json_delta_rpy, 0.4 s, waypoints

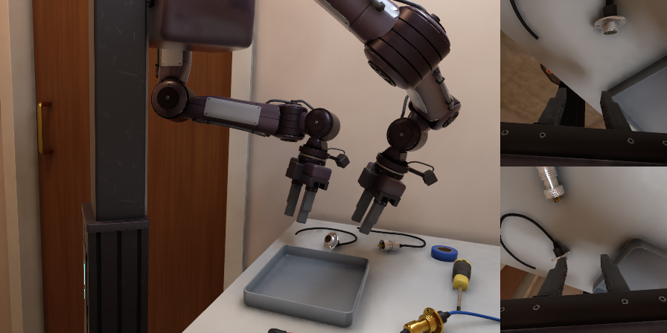R 384 -150 901, -25 25 -93, -31 -94 -17, 46. L 277 -53 899, -25 0 -97, 0 -100 0, 46. Base. Camera -218 -914 1177, 40 90 -17, 92 -39 5

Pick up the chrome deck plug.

{"right": {"position": {"x": -0.4, "y": 0.1, "z": 0.2}}, "left": {"position": {"x": -0.6, "y": 0.2, "z": 0.2}}, "base": {"forward": 68.6, "left": -48.5, "turn_left": 6.0}}
